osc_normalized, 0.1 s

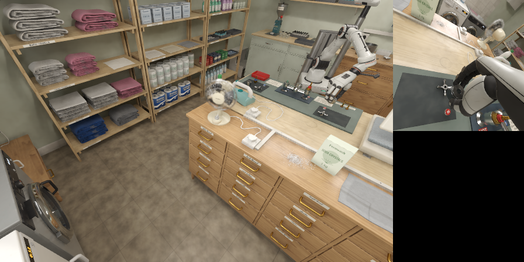R 724 45 992, -1 -1 -100, 67 -74 0, 38, tips 22 36 177, 33 95 178, 9 96 178, -14 61 80, -31 59 72. Base. Camera 2167 -426 1662, -69 -29 -66, -40 91 2

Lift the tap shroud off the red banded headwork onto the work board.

[0.095, 0.092, -0.070, -0.005, 0.001, -0.021, 0.65, 0.000, 0.000, 0.000, 0.000, 0.000, 0.000, 0.000, 0.000, 0.000, 0.000, 0.000, 0.000, 0.000, 0.000, 0.000, 0.000, 0.000, 0.000]
